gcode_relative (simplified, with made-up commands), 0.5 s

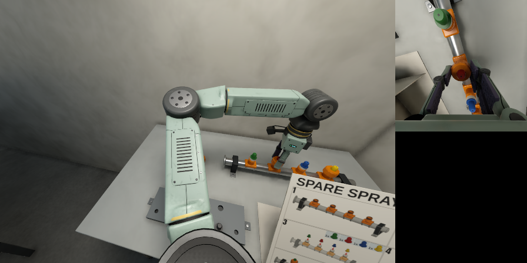R 606 -256 109, 0 0 -100, 93 -36 0, 39. Base. Camera 240 13 532, 75 11 -65, 15 -99 0

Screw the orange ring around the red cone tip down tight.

G91 G1 X-0.1 Y0.1 Z-1.0 A0.0 B0.0 C-28.0 S28.7
